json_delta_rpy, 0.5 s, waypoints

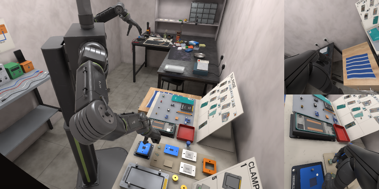R 300 -313 56, -11 -3 -99, 97 23 -12, 17, tips 14 18 91, 14 60 92, 6 37 63, -8 34 56, -18 33 50. L 339 439 396, 0 0 -100, -100 0 0, 81, tips 13 10 103, 18 -89 104, 3 -90 105, -11 -90 102, -24 -88 86. Base. Camera 137 -860 742, 17 81 -57, 98 -20 1

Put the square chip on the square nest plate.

{"right": {"position": {"x": 33.3, "y": -1.1, "z": -2.3}, "rotation": {"roll": 1.4, "pitch": -3.9, "yaw": 37.9}, "grip": 0.15, "thumb": {"thumb_x": -0.3, "thumb_y": 4.3, "thumb_z": -1.6}, "index": {"index_x": 1.2, "index_y": -6.8, "index_z": -1.8}, "middle": {"middle_x": 0.0, "middle_y": 0.0, "middle_z": -2.0}, "ring": {"ring_x": 0.0, "ring_y": 0.0, "ring_z": -2.0}, "little": {"little_x": 0.2, "little_y": 0.0, "little_z": 0.0}}, "left": {"position": {"x": -0.2, "y": 0.0, "z": 0.1}}, "base": {"forward": 0.1, "left": 0.0, "turn_left": 0.0}}
